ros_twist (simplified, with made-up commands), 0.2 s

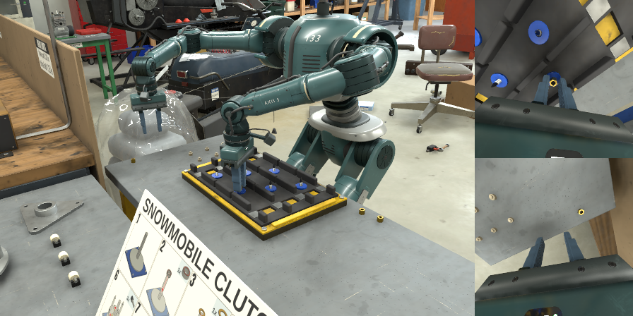R 538 -262 101, 0 0 -100, 97 -24 0, 39. L 477 181 52, 0 0 -100, 83 55 0, 19. Base. Camera 1019 1070 585, -48 -78 -40, -84 54 -5

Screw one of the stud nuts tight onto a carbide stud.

right_twist: {linear: {x: 0.000, y: 0.000, z: 0.000}, angular: {x: 0.00, y: 0.00, z: 0.00}}
right_gripper: {position: 0.039}
left_twist: {linear: {x: -0.001, y: -0.002, z: 0.001}, angular: {x: 0.00, y: 0.00, z: 2.08}}
left_gripper: {position: 0.019}
cmd_vel: {linear: {x: 0.000, y: 0.000}, angular: {z: 0.00}}
